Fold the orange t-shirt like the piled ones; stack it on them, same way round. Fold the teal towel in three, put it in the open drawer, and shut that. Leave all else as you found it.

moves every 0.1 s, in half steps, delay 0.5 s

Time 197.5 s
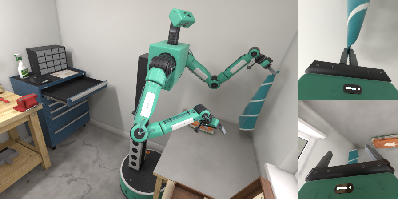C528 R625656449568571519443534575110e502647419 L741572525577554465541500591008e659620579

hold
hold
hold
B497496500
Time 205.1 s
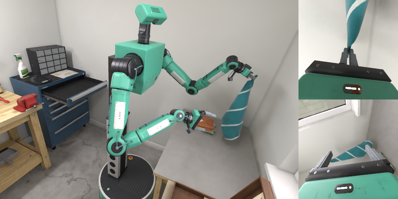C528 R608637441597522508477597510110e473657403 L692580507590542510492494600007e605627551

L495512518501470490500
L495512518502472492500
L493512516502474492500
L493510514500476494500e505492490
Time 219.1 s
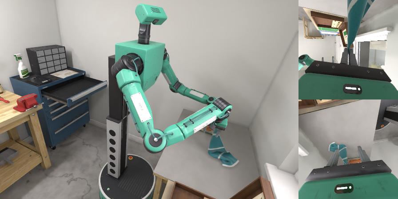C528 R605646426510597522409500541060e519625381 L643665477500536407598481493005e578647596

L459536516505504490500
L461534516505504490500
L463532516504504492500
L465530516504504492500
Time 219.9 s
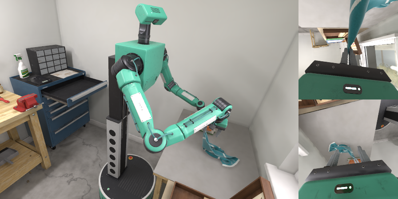C528 R606646426510597522409500541060e519625381 L626683485500543409594470486005e566649606

L471524512502502494500
L471522512502504494500
L473522513502504494500
L473522513502502494500
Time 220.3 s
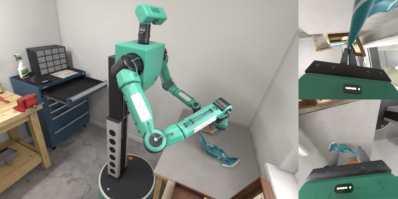C528 R606646426510597522409500541060e519625381 L619690488500545411592465482005e561649610

L473522513502502494500
L475520511504502494500
L475520511504502494500
L482512507502502496500
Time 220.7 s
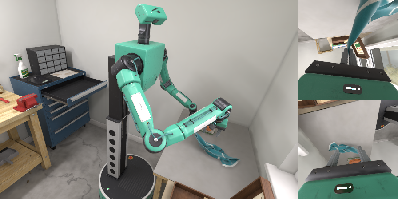C528 R606646426510597522409500541060e519625381 L613695491500547412590462479005e557650612

hold
hold
hold
hold
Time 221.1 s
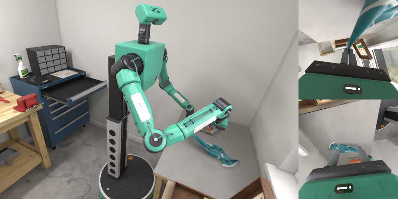C528 R606646426510597522409500541060e519625381 L608700493500549413588459477005e554650614

L498498502
hold
hold
hold
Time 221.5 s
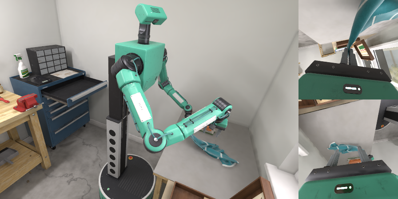C528 R606646426510597522409500541060e519625381 L606702494501550413588458476005e553650615

hold
R498500500
R498504500
R496508500e502508500 Le506506502
R496514500e504516500 Le510512505
R498520500e504522500 L498496500e510518507
R498524502e504526500 Le510520507
R498528502e504530500 Le510522509
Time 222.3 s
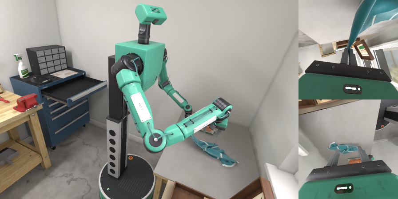C528 R606646426510597522409500541060e519625381 L606702494500550413588458476005e553650615

R498532500e504534502 Le510526509
R498536500e502538502 Le512528509
R496538500e502540502 L500496500e512530509
R496540500e502540500 Le512530509
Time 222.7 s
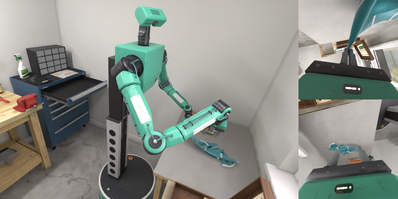C528 R605648426510597522409500541060e519628381 L606702494501550414588458476005e554652617

R498542500e502542500 Le512530509
R498542500e502542502 Le512532507
R498542500e502542502 Le512532507
R498540500e504540502 L498498500e514532507
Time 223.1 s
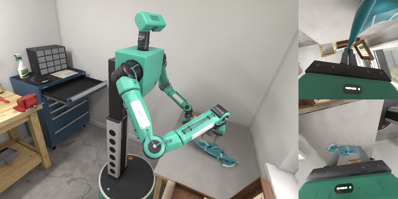C528 R606656426510597522409500541060e519636381 L605702494500550414588458476005e555657619

R498536500e504540500 Le514532505
R496534502e504540500 L498500500e512532505
R496530502e504534502 Le510528503
R498526500e504530502 Le510524501
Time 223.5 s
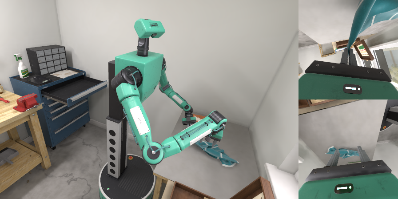C528 R606666426510597522409500541060e519645381 L606702495500550414588458476005e557663621

R498522500e504524502 Le508520500
R498518500e502518500 Le508516498
R498512500e502512500
R498506500 L498500500
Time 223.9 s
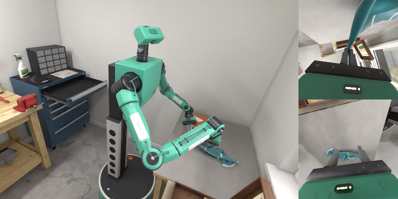C528 R606674426510597522409500541060e519654381 L606702495500550414588458476005e559670623

hold
hold
hold
R511504513498500500490
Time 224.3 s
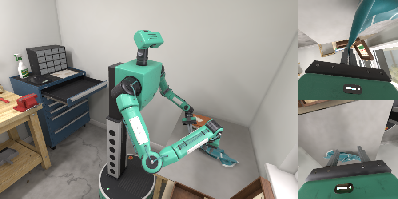C528 R606680426510597522409500541060e519659381 L606702495500550413588458476005e561674624

R525508525
R534510536498500498500
R538512538496500498500
R542514542496498498500
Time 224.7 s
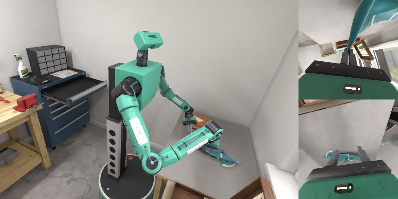C528 R606680426510597522409500541060e519660381 L606702495500550413588458476005e561674624

R545514547496498498500
R551516551494500498500
R557518555494500498500
R561518560494500496500
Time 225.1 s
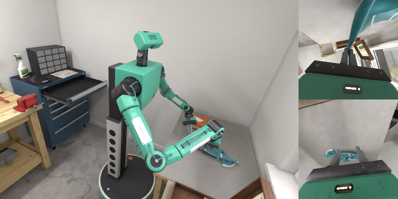C528 R612683432511597521409501541050e524660384 L606702495500550413588458476005e561674624

R561520562494500496500
R561518560
R559518557496500498500
R553516551494500496500
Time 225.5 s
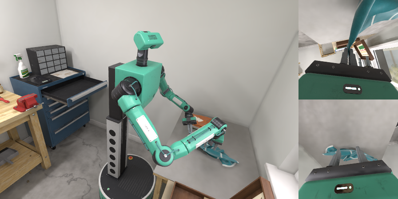C528 R623686442511598518408504540050e534660393 L606702495500550413588458476005e561674624

R549514549494500496500
R544512543
R538510538498500498500
R534510532496500498500
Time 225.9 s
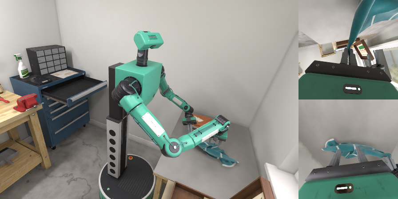C528 R636691455513598514408506539050e546657406 L606702495500550413588458476005e561674624

R528506528
R515504517
R504500504500500498500
hold
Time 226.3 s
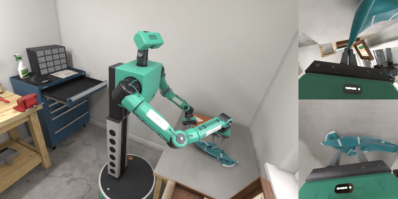C528 R647694465514598511408508539050e555653419 L606702495500550413588458476005e561674624

hold
hold
hold
R496498500 L496498500
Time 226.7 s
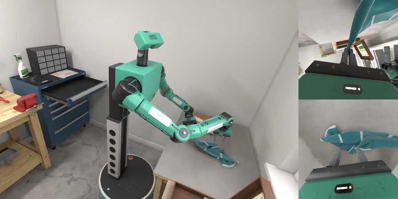C528 R653696470514599509408510539050e560650427 L606702495500550413588458476005e561675624

R492498500 L494498500 B501500500
R488498499 L490498499 B503501500
R486498501 L486498501 B506501500
R484500503 L484500501 B508502499
R482500501 L482500503 B509502499
R478498501 L478498503 B510503500
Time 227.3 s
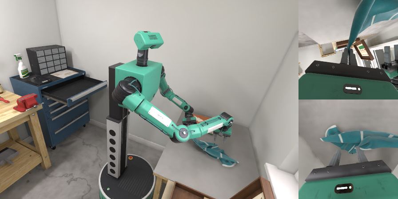C528 R653696470515598510408510539050e560650427 L606702495500550413588458476005e561675624

R474496505 L472496504 B511503500
R470498506 L470498504 B512503500
R468498504 L470500504 B514503500
R468498504 L468498504 B515503499
